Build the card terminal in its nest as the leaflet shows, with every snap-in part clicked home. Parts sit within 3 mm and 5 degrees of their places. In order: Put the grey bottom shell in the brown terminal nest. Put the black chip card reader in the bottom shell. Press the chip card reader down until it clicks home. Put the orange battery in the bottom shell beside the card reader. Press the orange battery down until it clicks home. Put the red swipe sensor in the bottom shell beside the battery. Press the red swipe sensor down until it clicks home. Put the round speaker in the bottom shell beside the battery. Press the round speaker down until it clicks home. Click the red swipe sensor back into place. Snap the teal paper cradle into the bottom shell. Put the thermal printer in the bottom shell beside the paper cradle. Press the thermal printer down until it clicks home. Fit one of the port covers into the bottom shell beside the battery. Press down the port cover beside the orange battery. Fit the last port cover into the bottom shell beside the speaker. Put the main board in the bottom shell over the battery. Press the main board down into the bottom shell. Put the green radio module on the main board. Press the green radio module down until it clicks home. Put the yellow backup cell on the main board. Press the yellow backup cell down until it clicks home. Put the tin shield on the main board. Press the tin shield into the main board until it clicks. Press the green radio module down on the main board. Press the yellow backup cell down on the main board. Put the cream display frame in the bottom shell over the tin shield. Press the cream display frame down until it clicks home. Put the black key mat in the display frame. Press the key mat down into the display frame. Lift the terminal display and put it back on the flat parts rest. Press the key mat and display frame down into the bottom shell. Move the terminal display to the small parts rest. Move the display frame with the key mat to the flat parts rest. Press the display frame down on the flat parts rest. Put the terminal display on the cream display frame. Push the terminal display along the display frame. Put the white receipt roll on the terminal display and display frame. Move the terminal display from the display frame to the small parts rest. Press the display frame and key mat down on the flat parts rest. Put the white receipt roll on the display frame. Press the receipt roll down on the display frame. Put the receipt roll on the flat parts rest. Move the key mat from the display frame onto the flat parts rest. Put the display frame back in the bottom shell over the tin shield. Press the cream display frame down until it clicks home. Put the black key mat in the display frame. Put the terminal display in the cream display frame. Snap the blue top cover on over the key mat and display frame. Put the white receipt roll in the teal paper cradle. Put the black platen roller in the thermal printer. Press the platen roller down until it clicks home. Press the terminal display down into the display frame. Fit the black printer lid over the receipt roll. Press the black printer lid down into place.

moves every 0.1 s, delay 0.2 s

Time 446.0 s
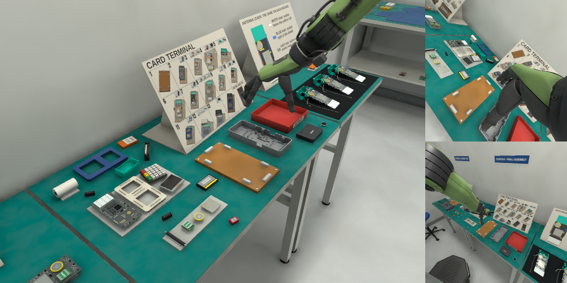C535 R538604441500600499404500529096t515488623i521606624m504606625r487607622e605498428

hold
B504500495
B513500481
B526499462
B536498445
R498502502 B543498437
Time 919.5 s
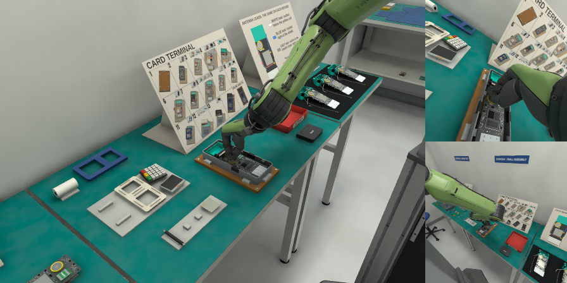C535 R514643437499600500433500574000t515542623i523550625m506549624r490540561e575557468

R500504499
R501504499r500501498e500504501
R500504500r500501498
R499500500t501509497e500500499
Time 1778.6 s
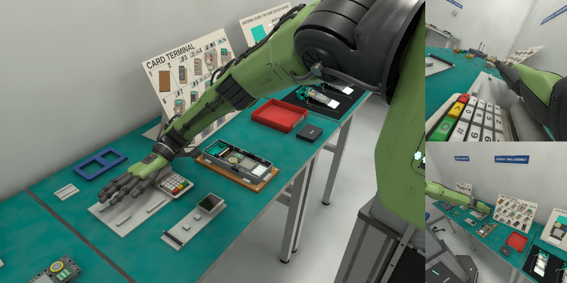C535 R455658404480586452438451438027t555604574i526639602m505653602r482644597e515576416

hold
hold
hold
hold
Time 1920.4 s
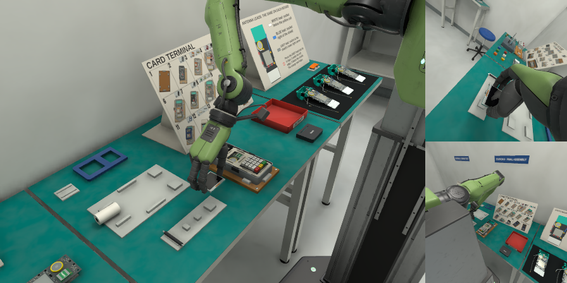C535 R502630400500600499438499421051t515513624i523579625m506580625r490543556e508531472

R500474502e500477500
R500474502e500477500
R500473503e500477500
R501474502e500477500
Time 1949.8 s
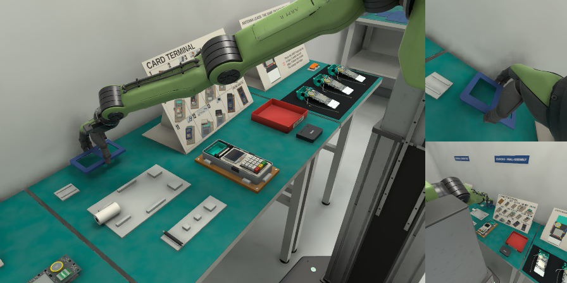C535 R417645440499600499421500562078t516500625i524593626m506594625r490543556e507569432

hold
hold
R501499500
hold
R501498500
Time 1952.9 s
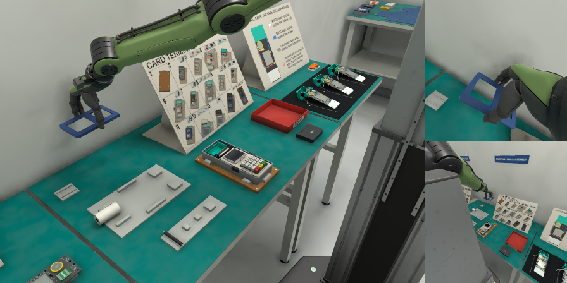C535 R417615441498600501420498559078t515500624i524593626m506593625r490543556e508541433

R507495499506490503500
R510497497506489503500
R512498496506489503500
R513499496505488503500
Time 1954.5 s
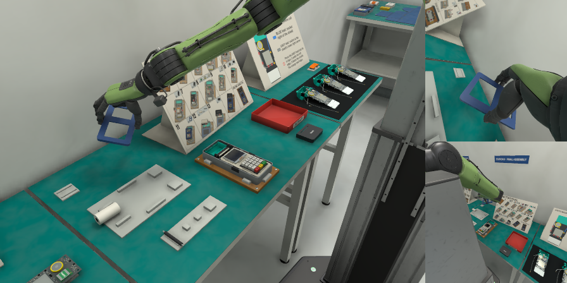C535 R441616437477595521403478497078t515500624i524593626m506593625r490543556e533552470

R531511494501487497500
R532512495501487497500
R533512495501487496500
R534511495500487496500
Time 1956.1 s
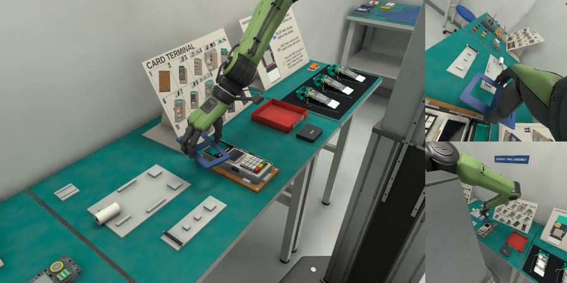C535 R498632434489599508425497434078t515500624i524593625m507593625r490543556e551537494

R537504505497492495500t501518501m500492500
R536503504497493495500t501519501i499490501
R530503503497494496500
R522501503498495497500i499489500
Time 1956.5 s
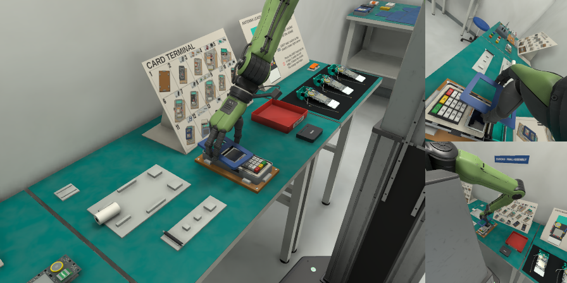C535 R514634436495600503433499426078t516500625i523593626m507593625r490543556e557534497

R515500502498497498500
R510500501499498498500
R507500500
R505500500500499499500
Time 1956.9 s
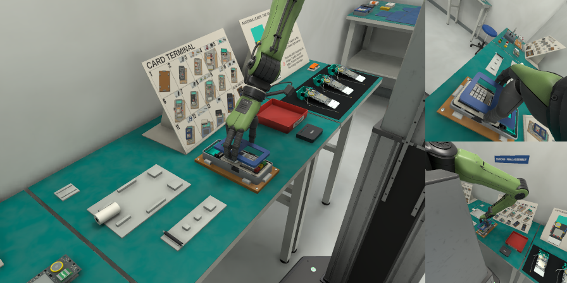C535 R524635437499600500439499421078t516500625i523593625m507593625r490543556e560532499

hold
hold
hold
hold
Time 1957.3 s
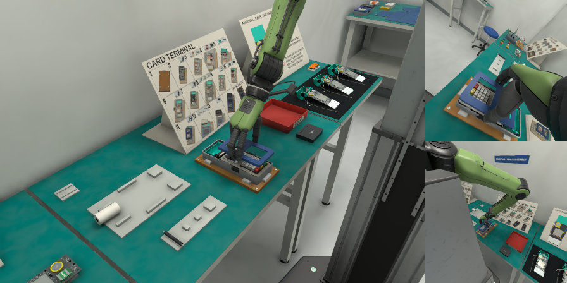C535 R526635437500600499440499420078t516500625i523593625m507593625r490543556e561531500

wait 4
R500501499500501500500
R500502498
Rt500519500i500490501m499492500
R500500499500500500500
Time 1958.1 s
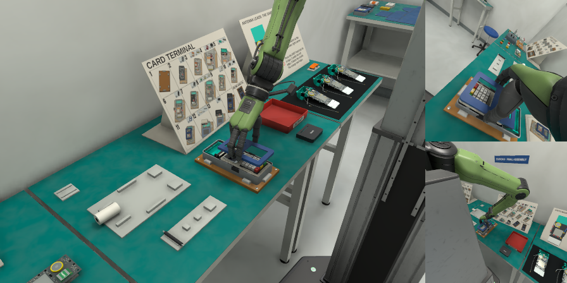C535 R526635437500600499439500421078t516500625i523593625m507593625r490543556e562532500

hold
hold
hold
R501501499
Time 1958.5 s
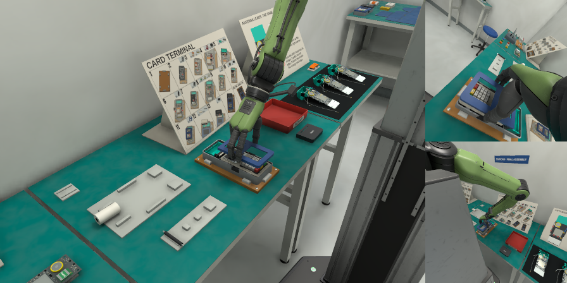C535 R526635437500600499439499421078t515500625i524594625m506594625r490543556e562532500

hold
R500502500e499502500
R500503500
R500504500e499504500
R500504500
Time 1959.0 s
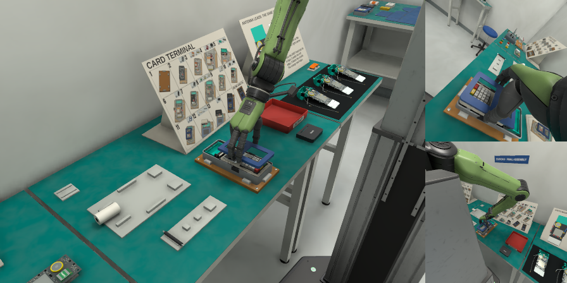C535 R526636437500600499439499421078t515500625i524594625m506594625r490543556e563533499

R500505500e499505500
R500505499
R500505499e499505500
R500504500
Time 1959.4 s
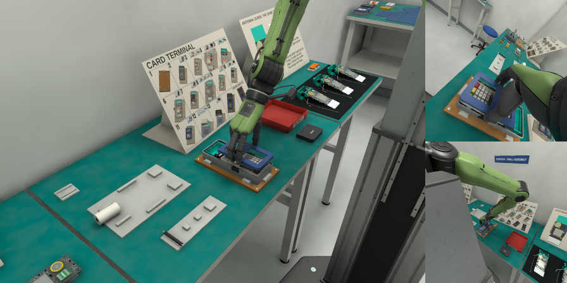C535 R526637437500600499439499421078t515500625i524594625m506594625r490543556e562534499

R500505500e499505500
R500505500
R500505499e499505500
R500503499
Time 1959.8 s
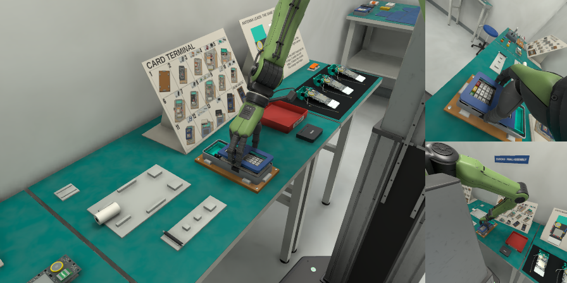C535 R526639437500600499439499421078t515500625i524594625m506594625r490543556e562536500

R500503500
R500502500
R500502500e499502500
hold
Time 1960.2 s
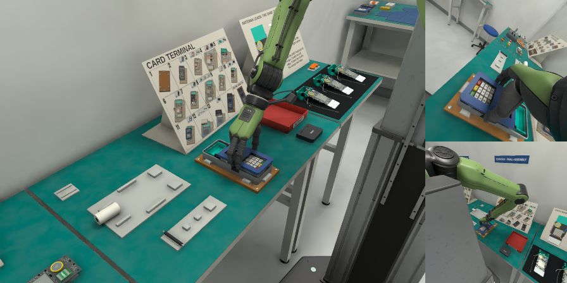C535 R526641437500600499439499421078t515500625i524594625m506594625r490543556e562538499

R500501499
hold
hold
hold
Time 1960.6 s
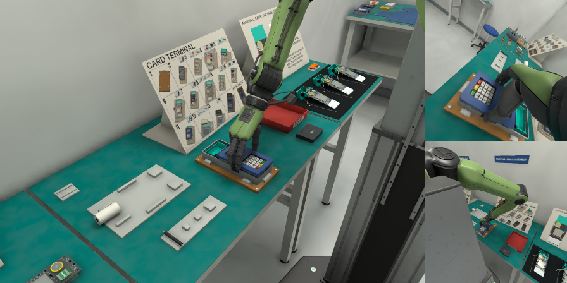C535 R526642437500600499439499421078t515500625i524594625m506594625r490543556e562539500

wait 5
R501501501
R501502501500500500500
hold
Rt500517500i499488501
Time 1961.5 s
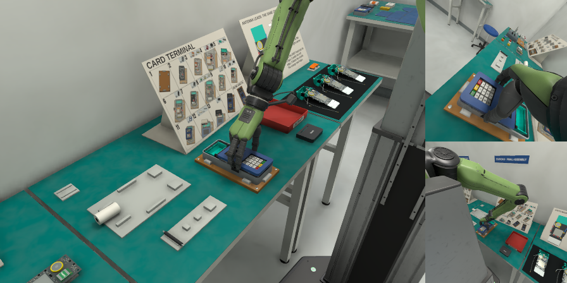C535 R526642437500600499439499421078t515500625i524594625m506594625r490543556e562539499

hold
hold
hold
Ri500490501
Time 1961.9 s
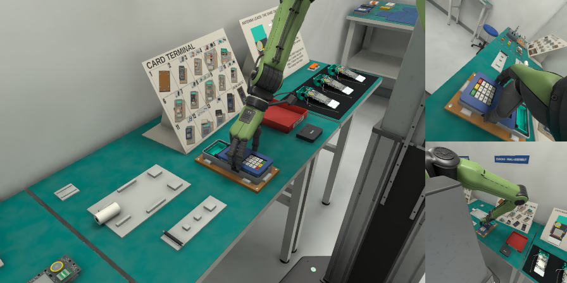C535 R526642437500600499439499421078t515500624i524593626m506593625r490543556e563539499

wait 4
R500500499
hold
hold
hold
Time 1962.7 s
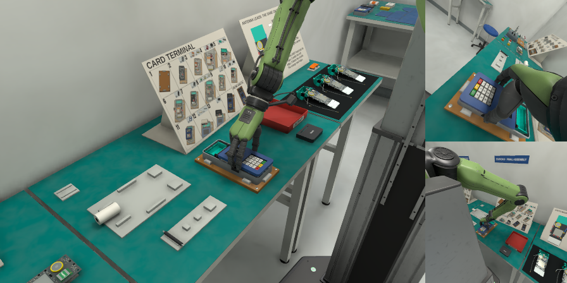C535 R526642437500600499438499421078t515500624i524593626m506593625r490543556e563539499

hold
hold
hold
R500500500500500500500
hold
hold
R499500499
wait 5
R500501500
R500502500
R500503500e499503500
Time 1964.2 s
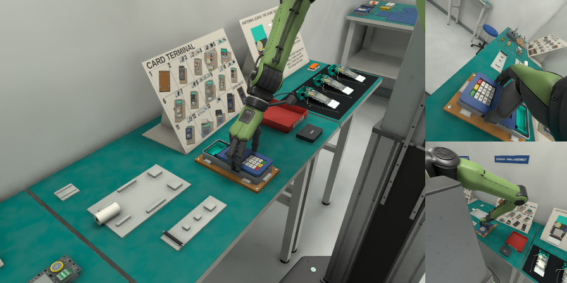C535 R526642437499600499438499421078t515500624i524593626m506593625r490543556e563540499

hold
R500501499
hold
hold
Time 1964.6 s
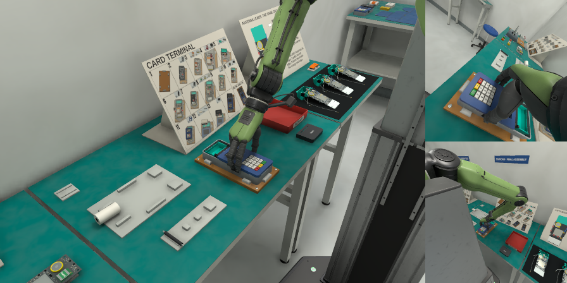C535 R526643437500600499438499421078t515500624i524593626m506593625r490543556e563541499

Rt502518500i498489500m501492499
hold
hold
Rt501516501i500492501m500494500
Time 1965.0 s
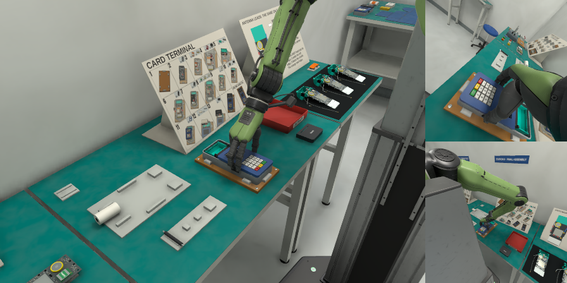C535 R526643437499600499438499421078t515499624i523592626m506593625r490543556e563540499

Rt500513501i500494501m500496500
Rt500509501i500496501m500498500
R500501500i500495500
R500502500t500512501i499492501m500495500
R500502500t501517501i499490501m500493500e499503500
R500502500
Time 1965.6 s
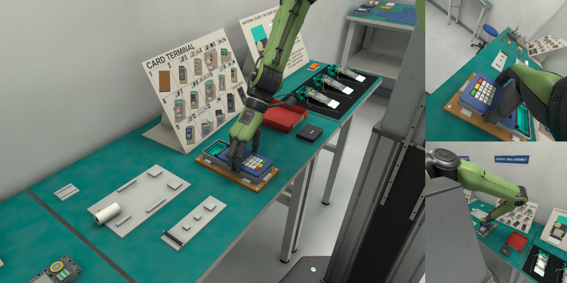C535 R526643437499600499438499421079t516499624i524593626m507594625r490543556e563541499

R500502500t501518500i500490500m499492499
R500500500
hold
hold
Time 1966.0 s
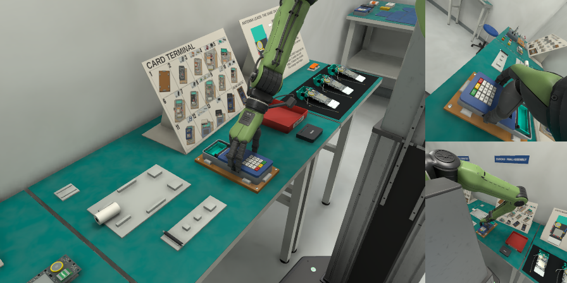C535 R526644437499600499438499421078t515499624i523592626m506593625r490543556e563541499

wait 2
R500500500t501514501i499494501m500495500
Rt500510501i500495501m500497500
Rt500507501i500496500m500498500
R500500500i500497500r500499501
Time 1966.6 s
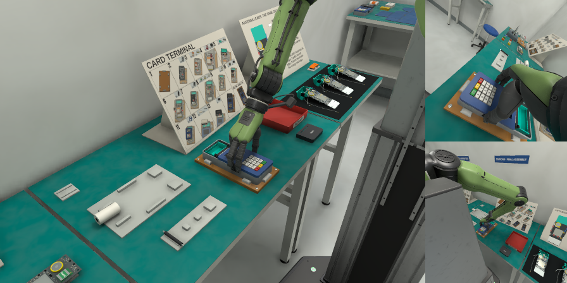C535 R526644437500600499438499421078t516500624i524593625m506593625r490543556e563541499

Rt500510501i500494500m500496500
Rt500505500i500497500m500498500
Rt500501500i500499500m500499500r500501499
Rt500499500i500501500m500501500
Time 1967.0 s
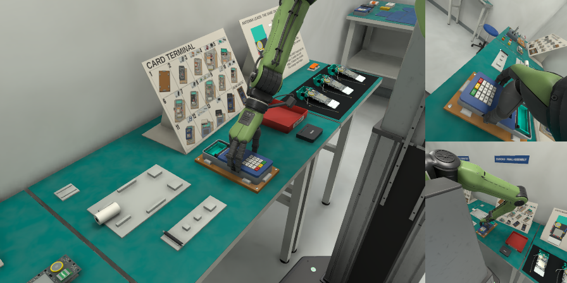C535 R526644437500600499438499421079t515499624i524593625m506594625r490542557e563541499

Rt500497500i500503500m500503500
Rt500496500i500504500m500504500
Rt500494500i500507500m500507500r500499502
Rt500494500i500506500m500507500r500498506
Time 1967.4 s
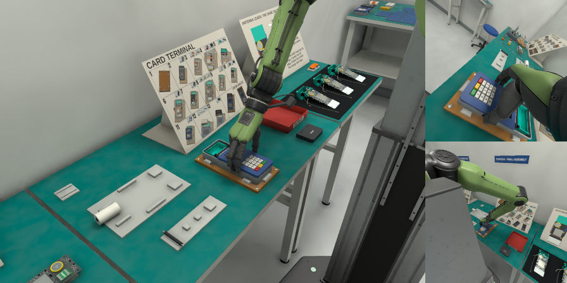C535 R526644437500600499439499421083t515497624i524595625m506595625r490543556e563541499

Rt500497500i500504500r500497507
Rr500498506
Rr500499504
hold
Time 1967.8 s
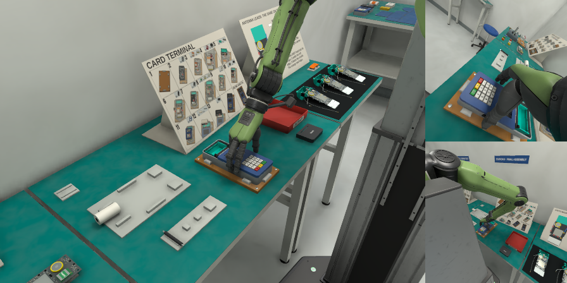C535 R526644437500600499439499421096t515490624i524603625m506603625r490541561e563541499

Rr500500502
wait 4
R500498500e502498500
R500491500e502492500
R500483500e501483500
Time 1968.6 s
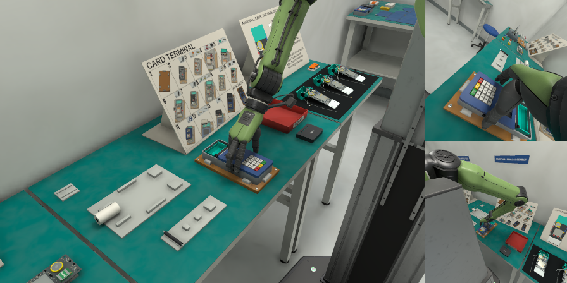C535 R526644437500600499438499421096t515490624i524603625m506603625r490540566e563541499

R501477500e499478500
R501478500e501478500
R501483500e502483500
R500492500
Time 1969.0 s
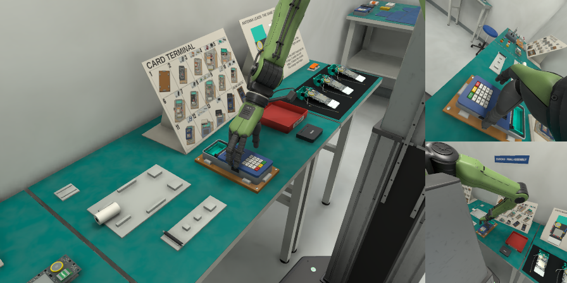C535 R526638437500600499438499421096t515490624i524603625m506603625r490540566e563535499

hold
hold
hold
hold
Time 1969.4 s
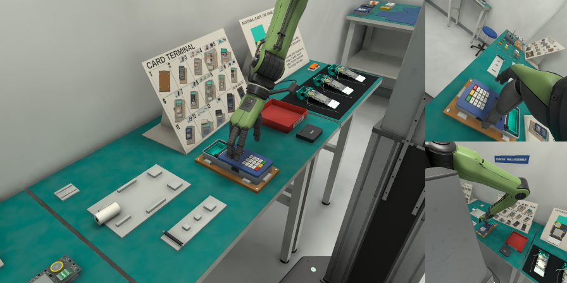C535 R526633437500600499438499421096t515490624i524603625m506603625r490540566e563531499

hold
hold
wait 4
B500500506
B500500518
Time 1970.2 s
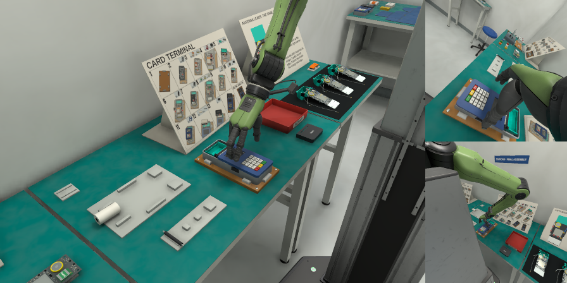C535 R526633437500600499438499421096t515490624i524603625m506603625r490540566e563531499

B500500534
B500500547
B500500558
R500499499 B500500567
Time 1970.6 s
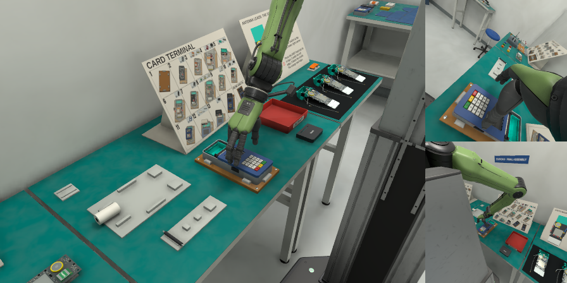C535 R524633431500600499444499417096t515490624i524603625m506603625r490540566e559531497

R500499499 B500500575
B500500578
B500500578
B500500575
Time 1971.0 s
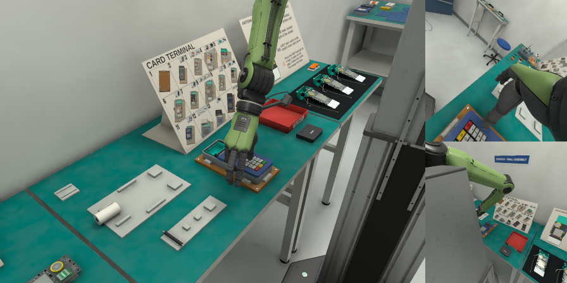C535 R522633411500600499461499408096t515490624i524603625m506603625r490540566e543530483

B500500570
B500500561
B500500551
B500500539
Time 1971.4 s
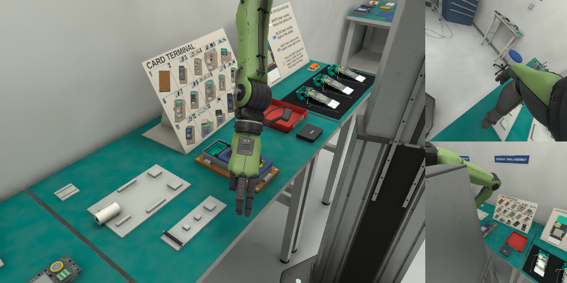C535 R523633389500600499481499402096t515490624i524603625m506603625r490540566e529530464

B500500526
hold
R500500501 B506500502
B517500499
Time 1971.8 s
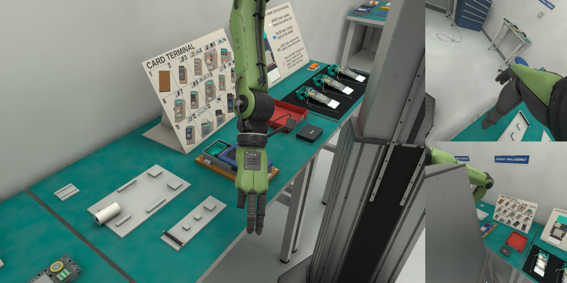C535 R526633379500600499491499400096t515490624i524603625m506603625r490540566e522530453

B531500499
B542500500
B552500501
B559500501
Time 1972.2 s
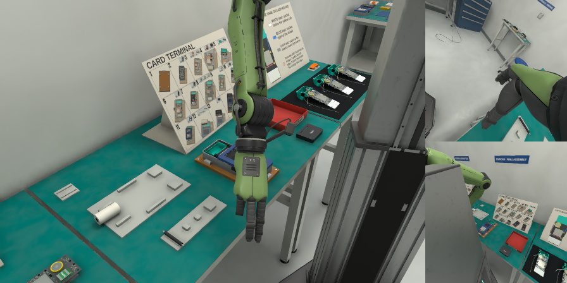C535 R524633372500600498491498400096t515490624i524603625m506603625r490540566e521530446

R500500500 B565500500
B568500501
B567500501
B565500501
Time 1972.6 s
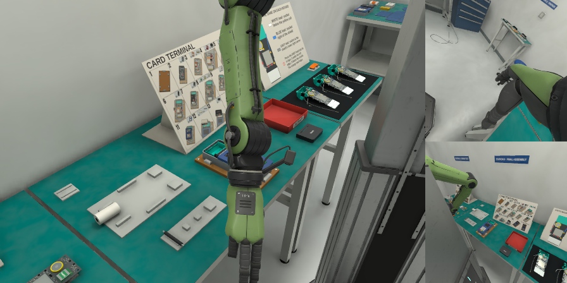C535 R519633347500600499492499400096t515490624i524603625m506603625r490540566e516530423

B560500501
B553500501
B543500500
B532500500
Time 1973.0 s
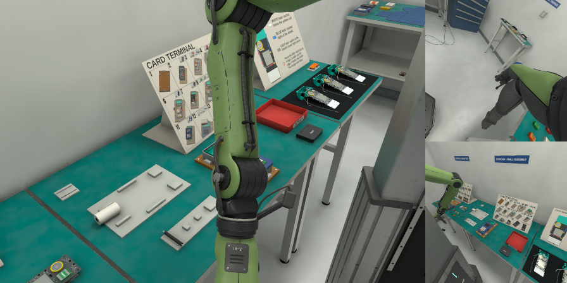C535 R514633320500600499492499400096t515490624i524603625m506603625r490540566e511530396

B519500500
B507500499
B501500491
B499500477
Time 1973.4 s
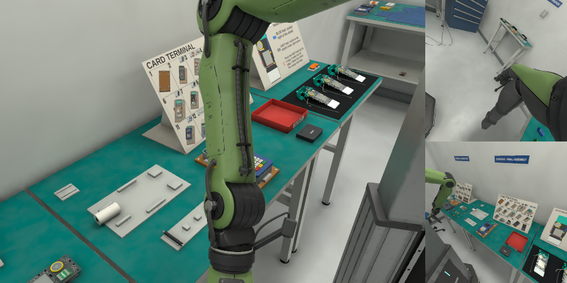C535 R512633308500600499492499400096t515490624i524603625m506603625r490540566e508530382

B500500462
B500500449
R500501500 B500500438
B500500430
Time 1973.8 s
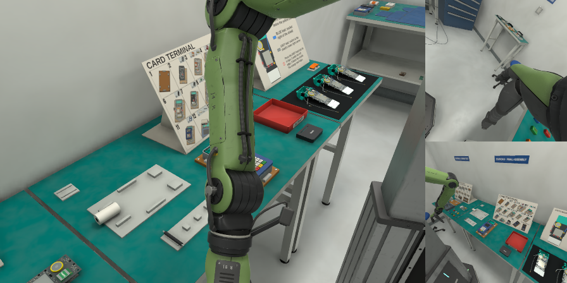C535 R510633317500600499484499401096t515490624i524603625m506603625r490540566e511530387

B500500425
B500500423
B500500423
B500500426
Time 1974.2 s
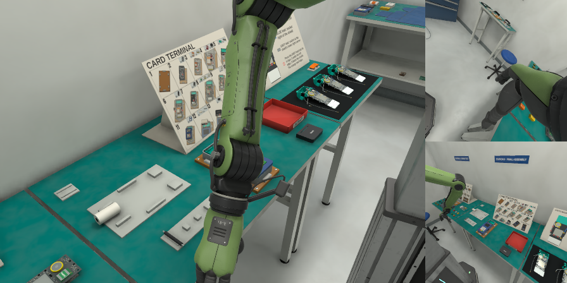C535 R508634337500600499465499406096t515490624i524603625m506603625r490540566e523531405

B500500433
B500500443
B500500455
B500500468
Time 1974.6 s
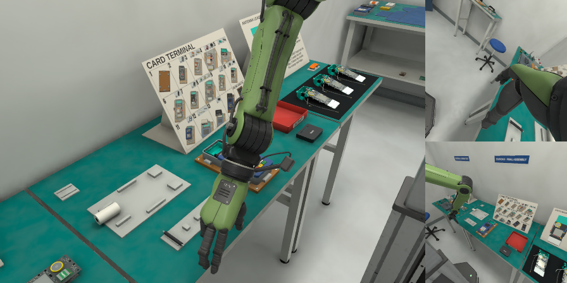C535 R510634357500600499446499416096t515490624i524603625m506603625r490540566e539531422

R500499499 B500500482
hold
R499499499
hold
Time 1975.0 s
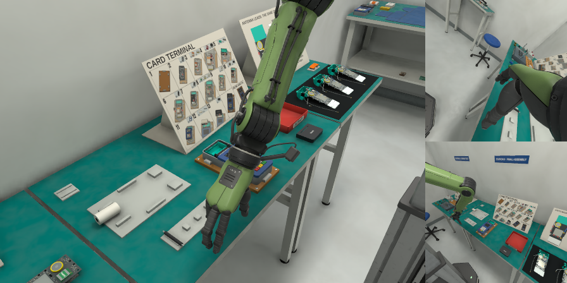C535 R512633365500600499440499420096t515490624i524603625m506603625r490540566e548531428

hold
R501500500
hold
hold
hold
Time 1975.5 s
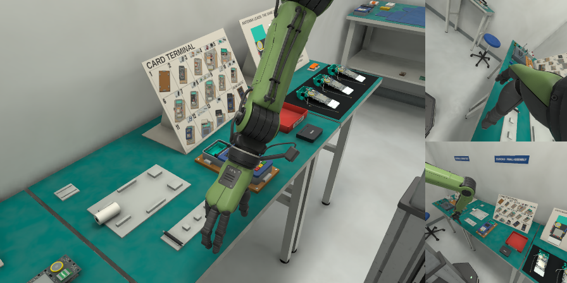C535 R512633365500600499440499420096t515490624i524603625m506603625r490540566e547530428

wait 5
Rm500499500
Ri498501500m499485499
Rt500499499i495502499m498458487
Rt500498499i493502499m500446463
Rt500497499i494502499m501461458
Ri496502499m502484470
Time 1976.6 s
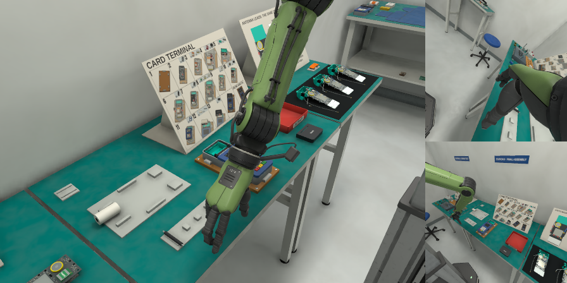C535 R512633365500600499440499420087t515490624i522604625m505582622r490540566e548530428

hold
Rm500499494
Rm500500495
R496500502t500503501i500498501
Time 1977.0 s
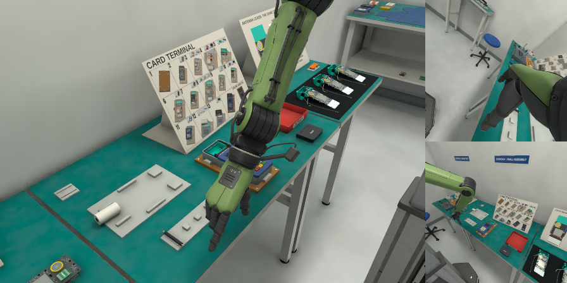C535 R512633365500600499440499420072t515487623i515605624m506543579r490540566e548530428

R489501508
R479501515500501499500t500505501i500496501
R469500521
R462498524500501499500t500504501i500497501
